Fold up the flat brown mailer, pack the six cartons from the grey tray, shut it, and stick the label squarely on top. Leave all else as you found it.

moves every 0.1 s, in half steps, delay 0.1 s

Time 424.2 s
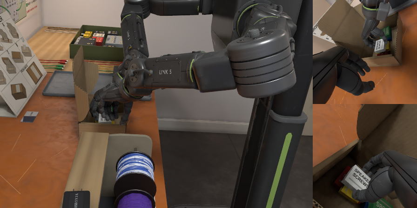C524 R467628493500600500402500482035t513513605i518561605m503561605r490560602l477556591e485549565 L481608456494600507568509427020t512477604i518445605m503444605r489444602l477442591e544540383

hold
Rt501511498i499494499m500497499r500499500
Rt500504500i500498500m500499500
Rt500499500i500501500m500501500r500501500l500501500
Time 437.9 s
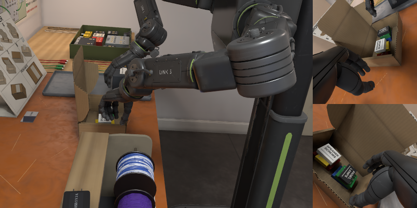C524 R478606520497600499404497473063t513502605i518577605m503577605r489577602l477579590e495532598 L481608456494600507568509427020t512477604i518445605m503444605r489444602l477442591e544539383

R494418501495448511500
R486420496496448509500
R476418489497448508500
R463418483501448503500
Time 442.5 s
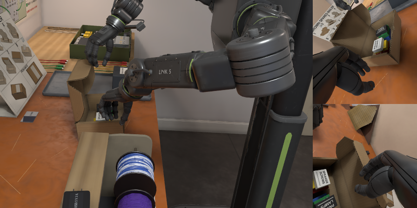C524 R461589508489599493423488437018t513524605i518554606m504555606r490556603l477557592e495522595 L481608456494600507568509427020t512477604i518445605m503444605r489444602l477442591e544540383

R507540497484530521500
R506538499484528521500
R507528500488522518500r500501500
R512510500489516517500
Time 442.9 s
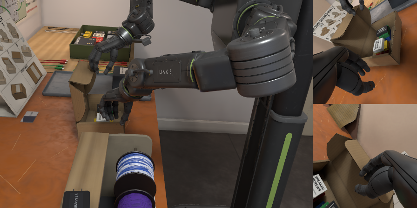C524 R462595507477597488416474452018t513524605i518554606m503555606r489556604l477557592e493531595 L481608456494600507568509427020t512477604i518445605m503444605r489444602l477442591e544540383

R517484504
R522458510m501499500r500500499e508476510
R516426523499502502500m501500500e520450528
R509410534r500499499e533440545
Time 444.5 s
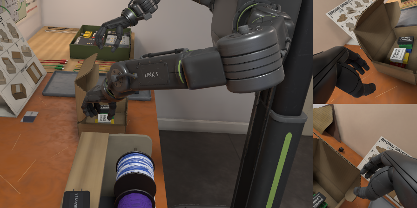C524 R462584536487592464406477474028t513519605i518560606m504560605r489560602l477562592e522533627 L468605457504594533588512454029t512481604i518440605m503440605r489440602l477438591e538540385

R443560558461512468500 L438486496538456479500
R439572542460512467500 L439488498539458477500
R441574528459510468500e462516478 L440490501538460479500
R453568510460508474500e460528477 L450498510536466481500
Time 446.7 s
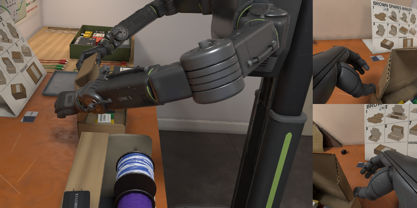C524 R447607538508559420401499489028t513519605i518560606m504560605r489560602l477562592e517553623 L450606467502564577600500498029t512481604i518440605m503440605r489440602l477438591e526548391

R508504455500502500500 L502510542510502499500
R504502457 L500504540t501500500
R502500461 L499502538
R501500462 L498498539
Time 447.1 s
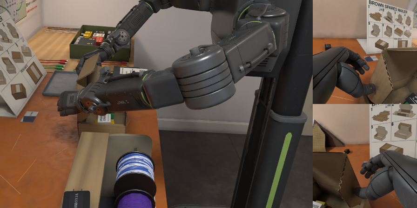C524 R448608530508559419401499490029t512519605i518560606m504560605r489560602l477562592e509545617 L450608474503560580600500496029t511481604i518440605m503440605r489440602l477438591e523552394

R500500464 L498498537t502500501
Lt503500501
L500498512
R503498495 Lt504498500
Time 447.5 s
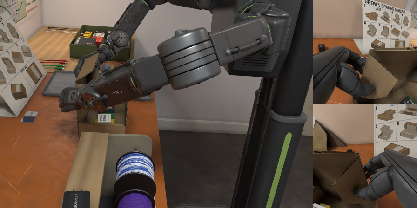C524 R447608524508559419400500490029t511518605i518560606m504560605r489560602l477562592e503540611 L449608480503559581600500496030t511482605i518440605m503440605r489440602l477438591e516544399

Rt502500500
Lt504498500
Rt502502500i500496500m500497500r500496500l500498500 Lt502498500i500503500m500502500r500503500l500503500
R502500494t502501500i500494500m500495500r500494500l500496500 L502500504500498500500t501499500i500505500m500505500r500505500l500505500
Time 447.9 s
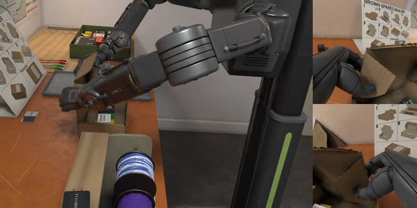C524 R448608524508559420401500490029t511519605i518560606m504560605r489560602l477562592e503540611 L449608481503559580600500496029t512482605i518440605m503440605r489440602l477438591e516544399

R502500489500498500500t501501500i500494500m500495500r500494500l500496500 L502500508t500499500i500505500r500505500l500505500
R502498487i500493500m500495500r500494500l500495500 L504498512i500506500m500505500r500505500l500505500
R502498487i500495500m500495500r500494500l500495500 L504498512500498500500i500506500m500505500r500505500l500505500
R503498485500498500500i500499499m500495500r500494500l500495500 L504498512i500506500m500505500r500505500l500504500
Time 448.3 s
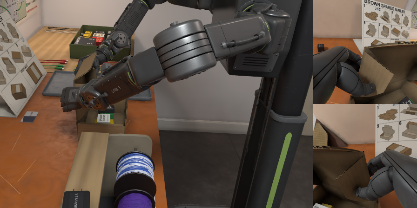C524 R447608523508559420401500489022t511519604i518554606m504554605r489553603l477557592e502540610 L449608482503559581600500497023t511481605i518446606m503445605r489446602l477443591e514542400

R503500485m500494500r500494500l500495500 L504498512500498500500i500501500m500505500r500505500l500504500
Rm500494500l500495500 Lm500505500r500505500l500504500
Rt503508499i499496499m500499499r500498499l500494500 Lt502496499i500503499m500500499r500506500l500506500
Rt504520495i499490498m500498498r500497499 Lt503484497i499509498m500501499r501504499l500505500
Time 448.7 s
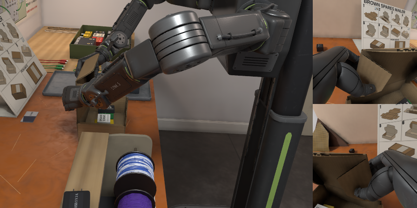C524 R447608521509559420401500488020t510518605i518553605m504548606r489547603l477551592e501540609 L449608483502559581600500498020t511482605i518449606m503451606r489452602l477449592e512539402

Rt504530489i499485495m500496496r501496498 Lt504474492i499514495m500504497r501504498
Rt503527489i499487495m500493496r501495498 Lt504469488i499516493m501507497r501505498
Rt501515494i500488495m500492497r501494498l500498500 Lt502478491r501505498
Rt500508498i500491497m500494499r501496498 L503498499t500489496i499513495m500504499l500503500
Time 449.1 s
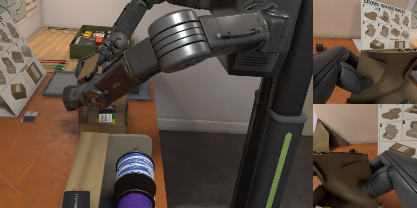C524 R447608520509559420401500488001t513532602i517546604m503546603r490545602l477546592e501540608 L449608484502559581600500498002t513469602i518454604m504454603r490456602l477454592e512539403

R503498499t500511496i500489496m501494498r501496498 Lt500490497m500503500
Rt500510496i499492496m501496498 Lt500489496i498511495
Rt500514495i499490496m500494498r500498499l500497500 Lt500485495i498513495m500504499l500503500
hold
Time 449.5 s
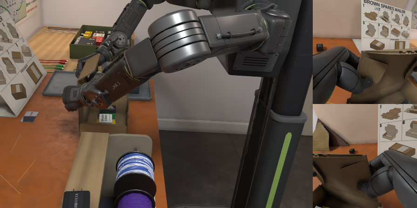C524 R447608520509559420401500488002t513530603i518544604m504544604r490543601l477545592e501540608 L449608483502559581600500498002t512471603i517456604m504456604r490457601l477457592e512539403

hold
Lt502481493i502514494m500505498r500502499
R503498499t500511496i499493497m501496498 Lt501485495i502512495m500504499
R506498499t500504499i500498499m500499499r500499500 L504500501t500495498i500504498m500501499r500501500
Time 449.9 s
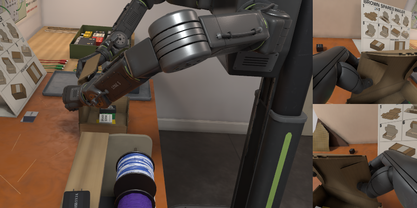C524 R447608520509559420401500488001t512530603i518544604m503543605r490543601l477542592e501540608 L449608483502559581600500498002t512471603i517457605m503456604r490457601l477459592e512539403

R507498500t500499500i500501500m500501500r500501500l500501500 L509500501t500501500i498500500m500499500r500499500l500499500
R510498499t500499500i500501500m500501500r500502500l500502500 Lt500501500i499498500m500498500r500498500l500498500
R510498499t500498500i500502500m500502500r500502500l500503500 L512500500t500501500i499498500m500498500r500498500l500497500
R510498499t500498500i500502500m500502500r500502500l500503500 L512500500t500502500i499498500m500497500r500498500l500497500
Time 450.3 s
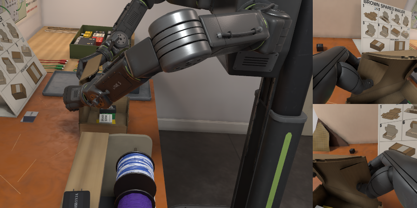C524 R448608521509559420401500488006t512527603i518546604m503546605r490545602l478543592e501539609 L450608483502559581600500498006t512474604i514455605m503454604r490455601l477458592e512539403

R509498501t501495500i500507500m500507500r500508500l500507500 L511498502t500505500i499493500m500492500r500492500l500495500
R509500501t501488500i500515500m500514499r500514500l500517500 L511498502t501511500i500484499m500486500r500487500l500483500
R510500499t502481500i500519500m501517499r500516500l499521500 L511498502t501518499i502479498m500483500r500481500l499479501
R510498499t501476499i500519500m501517500r500516501l500520500 L509498501t502523499i502479499m500483501r500483500l499479501
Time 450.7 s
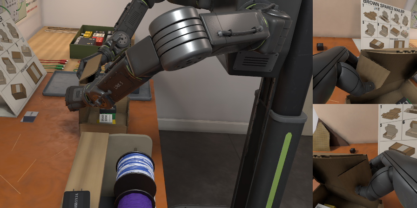C524 R449608521509559420401500488021t512520604i518554605m503553605r490553602l477552592e501539609 L451608483502559581600500498021t511480604i513446605m503446604r490447602l477450592e512538402

R510498499t501473498i500517501m500519501r500517501l500516499 L509498501t502526498i503483501m501483501r500482500l499481498e507510493
R509498501t502473495i500517501m500519501r500516500l500514497 L509498501t502526496i503485501m501482500r500484500l501484496
R509498501t500488498i500514500m500519500r500519499l500513495 L512500500t501516497i502486500m500482500r500481500l501486495
R509498501t499500501l500511495 L510498499t499502500i501490499m500487500l500490495
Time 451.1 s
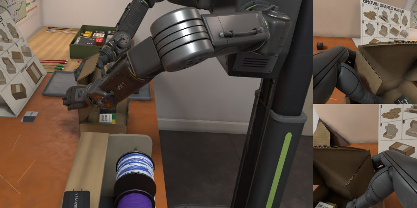C524 R451608521509559420401499488077t514489602i518579606m503577606r490575603l477576591e501538609 L453608483502559581600500498075t514510602i516421605m503423606r490424602l476423591e513538402

R509498501i500505498 L510500499t499495502r500492500l500494497
Rt500504502r500504500l499504498
R504498501t500503501 L504498501
Rt500503501
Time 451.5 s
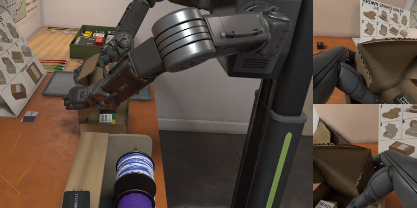C524 R452608521509559420401500488081t513488603i518586605m503589605r490590602l477588586e502538609 L454608483502559581600500498081t513512603i517411604m503410606r490410602l477413586e514538401

hold
hold
R501496524 L504494476
R500490550502500501500 L507488449
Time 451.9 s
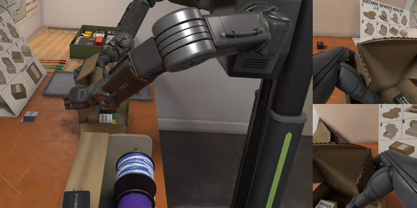C524 R452608521509559420401500488081t513490603i518586605m503589605r490590602l476588586e502538609 L454608483502559581600500498081t513511603i517411604m503410606r490410602l477412586e514538401

R502476573509500501500 L509478427492500502500
R502466580518500502500t500499500 L509466420483500501500
R501460572521500501500 L507460428478500500500
R497464563522500503500 L503462440478500500500
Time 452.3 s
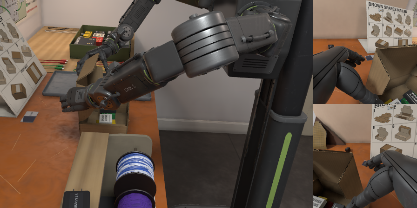C524 R452603535508565425401499489081t513490603i518586605m503589605r490590602l476588586e510533618 L455603469501565576600500498081t513511603i517411604m503410606r490410602l477412586e524535393

R496468550521500501500e522448507 L501468451478500500500
R499476535516498501500e517468506 L501476465483500501500
R500484519e510488507 L502486482
Re502498501 L502492494
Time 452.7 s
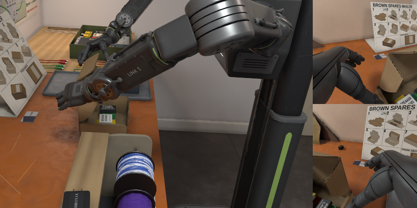C524 R451599542508572431401500488081t513489603i518586605m503589605r490590602l476588586e514527619 L455599462501572569600500499081t513511603i517411604m503410606r490410602l477412586e526527393

hold
hold
hold
R503498499
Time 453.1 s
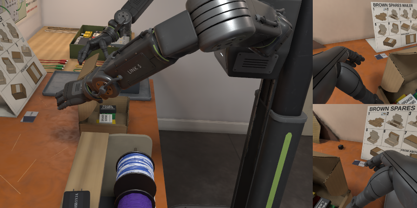C524 R451599543508572432401500488081t513489603i518586605m503589605r490590602l476588586e514526620 L455599462501573568600500498081t513511603i517411604m503410606r490410602l477412586e526525393

hold
hold
L504500501
hold
hold
L503498499
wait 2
R504482493500484500500t500507501i500496500m500494500r500494500l500496502 L503504502495518511500t500489502i500505501m500506500r500506500l500504502
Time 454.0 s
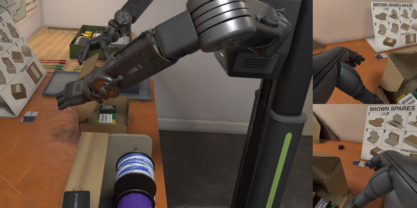C524 R451599543508573432401500488081t513489603i518586605m503589605r490590602l476588586e514526620 L455599461501573568600500498081t513511603i517411604m503410606r490410602l477412586e527525393

R507466486500468500500t500513501i500491500m500488500r500489500l501492504e507526512 L504510501490534522500t500484502i500511501m500511500r500511500l500508504
R508454481504460498500i500492499m500488500r500488500l501492504e505524510 L505514492486544532500t500485501i500511501m500511500r500511500l500508504
R506454480511462498500i500495498m500488500r500488500l500494503e494512498 L505514484485546533500t500489500i500508499m500511500r500511500l500506503
R501454472521468497500t500504499i500493499m500489500r500488500l500492503e476480475 L507512486487548535500t499491499i500508499m500511499r500511500l500508502
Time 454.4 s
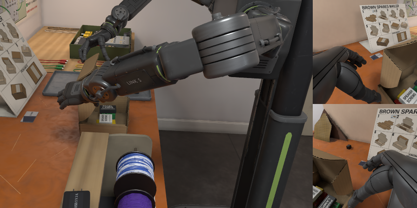C524 R452593540521573435405501470062t513502606i517576606m503577605r490578602l477580590e515529621 L456601461505577563597512478060t513495605i517423606m503421606r490421602l477420590e532543388

R497454465531472496500t500504498i500495500m500495500r500495500l500490502e464458457 L508514491488550533500t499495500i500509500m500512500r500511500l500511502
R493456460540476497500i500494500m500496500r500496500l500496501e458446444 L507514493488550533500t500494500i500510500m500507500r500506500l500507501
R492458457544480498500t500504500l500497500e458444437 L507514493487550535500i500505500m500505500r500505500l500505500
R493462452543482500500t500502500i500499500m500499500e458450429 L509514494485550533500i500504500m500503500r500504500l500504500
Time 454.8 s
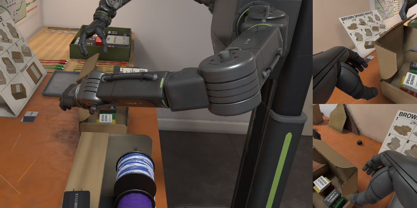C524 R452587536531582452410509456051t513506604i517570605m503570605r490570602l477571592e510523615 L457603459507583556584525452043t512488605i517433606m503433605r490432602l477430592e534552387

R493464448543484500500t500511500i500495500m500497500e457458424 L508514495485550533500t500498500i500503500
R495470442545484501500t500502500i500499500m500499500e454460410 L508514495486550532500t501486497i500509498m500505499
R493476433546484499500t500507500i500496500m500498500e452458395 L508514495486550532500t500497500i500502500m500501500
R494484425546482499500t500498500i500502500m500501500e454460377 L508514495486550532500t500502500i500498500
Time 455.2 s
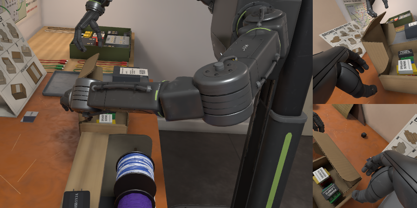C524 R450581526536592483416524451041t513513604i517566605m503567605r490568602l477570592e501512597 L458607458505589545555536425027t513479604i517441605m503438605r490436602l477434592e531558390

R495490416544482498500e459466366 L508514495485548533500
R496494414543482500500 L508514495485548533500
R497494417540484500500 L508512495486546532500
R499496442529488500500 L507508497491534521500
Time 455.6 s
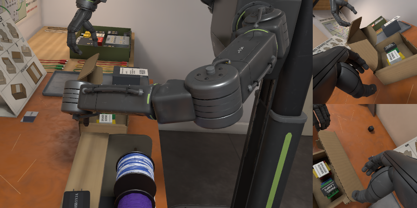C524 R449579514538592509421537451043t513512604i517567605m503568605r490568602l477570592e495508579 L458609457499592538527537411034t513484604i517437605m503437605r490436602l477434592e529559391

hold
hold
hold
hold
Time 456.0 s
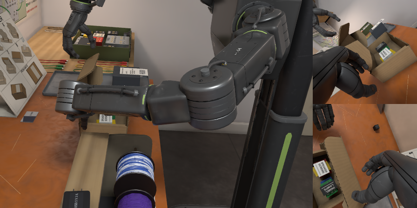C524 R448579507537590523424544452044t513511604i517568605m503568605r490568602l477570592e493508567 L459611456496594535510535407034t513484604i517437605m503437605r490436602l477434592e527560393

hold
hold
hold
R502500504
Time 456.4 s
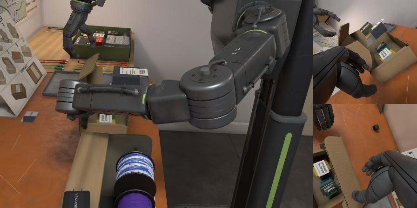C524 R448579507537590523424544452044t513511604i517568605m503568605r490568602l477570592e493508567 L459611456496594535510535407034t513484604i517437605m503437605r490436602l477434592e527560393

L502498504
hold
hold
hold
R503516499e489524502
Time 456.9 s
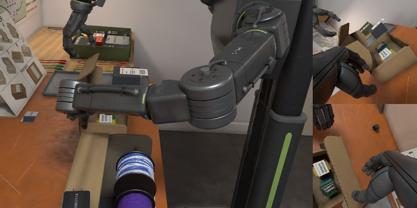C524 R448579507537590523424544452044t513511604i517568605m503568605r490568602l477570592e493508567 L459611456496594535510535407034t513484604i517437605m503437605r490436602l477434592e527560393

R503534495e482540502
R503548492e477552502
R502550489e479550499
R504546491499498502500e483542496
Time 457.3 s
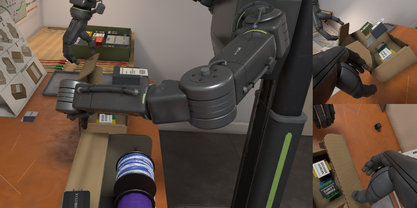C524 R449586506537590523424544452044t513511604i517568605m503568605r490568602l477570592e490515568 L459611456496594535510535407034t513484604i517437605m503437605r490436602l477434592e527560393

R509538494
R516528498497498508500
R525520502494500513500 L497500505
R537512505486500522500t500501500 L471508519500498500500
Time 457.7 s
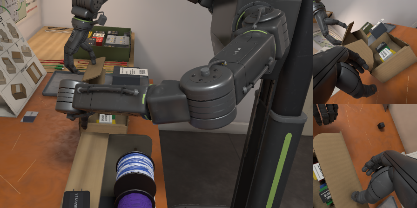C524 R450591504535591523424541451045t513510604i517568605m503568605r490568602l477570592e489518568 L459611456496594535510535407034t513484604i517437605m503437605r490436602l477434592e527560393

R546508506480500530500 L444518538
R552508508478500533500t500502500e522468547 L434526564500496500500
R554510509478500531500t500502500e516486549 L440528588502496501500
R555512507479500529500t500502500e511500545 L451528601
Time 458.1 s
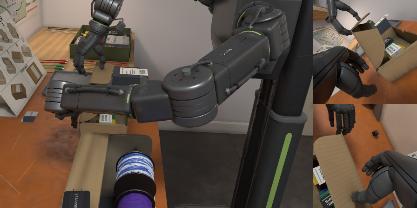C524 R457593505518598513418522448045t512511604i517568605m503568605r490568602l477570592e492513575 L450614463496593535511536407034t513484604i517437605m503437605r490436602l477434592e520563399

R553514506481500526500 L458528604503498502500
R552518505484500525500 L469530599503498502500e452522569
R547522505486500522500t501500500 L481532591
R546526503487500520500 L492536581501498503500
